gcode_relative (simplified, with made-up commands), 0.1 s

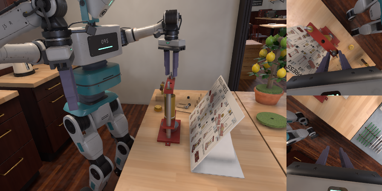R 400 -395 349, 0 0 -100, 77 -64 0, 42. L 462 122 299, 0 0 -100, -97 23 0, 37. Base. Camera 850 -665 571, -54 74 -41, 82 56 -6

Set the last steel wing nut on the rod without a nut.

T2 G91 G1 X0.5 Y6.1 Z7.6
